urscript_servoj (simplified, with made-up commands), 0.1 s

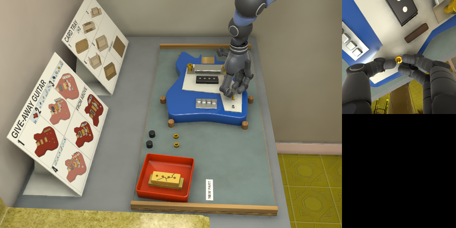R joints 125 46 -127 117 -70 16 -89, 679 -294 60, -1 0 -100, -41 -91 0, 7, tips 0 -18 159, 15 15 160, -15 8 160. Torso joints 548. Base. Camera 490 762 911, 29 -68 -67, -93 -35 -5
servoj([2.1766, 0.7949, -2.2191, 2.0436, -1.2178, 0.2839, -1.5570])
rq_move(244)
set_thumb([0.000, -0.018, 0.159])
set_index([0.015, 0.015, 0.160])
set_middle([-0.015, 0.008, 0.160])
set_torso([0.548])
set_base([0.000, 0.000, 0.0000])

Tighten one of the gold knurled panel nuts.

servoj([2.1734, 0.7950, -2.2158, 2.0428, -1.2188, 0.2839, -1.5302])
rq_move(255)
set_thumb([0.000, -0.012, 0.156])
set_index([0.015, 0.011, 0.158])
set_middle([-0.015, 0.008, 0.158])
set_base([0.000, 0.000, 0.0002])
